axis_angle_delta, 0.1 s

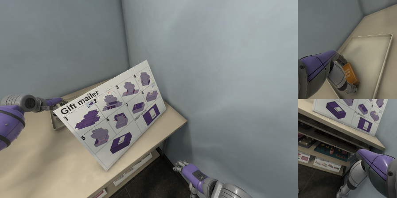R 256 -133 750, -7 12 -99, 87 50 0, 96, tips 15 -12 123, 21 105 124, 4 106 126, -13 107 122. L 503 511 840, 0 0 -100, -99 -15 0, 71, tips 16 -5 125, 21 -90 125, 4 -90 125, -13 -90 122. Base. Camera 149 7 1357, 70 6 -72, 9 -100 0

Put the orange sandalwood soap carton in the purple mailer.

right rotation: -0.05 0.99 0.10 0.1; thumb: 0.0 0.0 0.0; index: 0.0 0.0 0.0; middle: 0.0 0.0 0.0; ring: 0.0 0.0 0.0
left position: 0.0 0.0 0.7; gripper: 5.6; thumb: 0.0 -2.4 -0.2; index: 0.0 1.4 0.0; middle: 0.0 0.8 0.0; ring: 0.0 0.4 0.0
base: 0.0 0.0 0.0
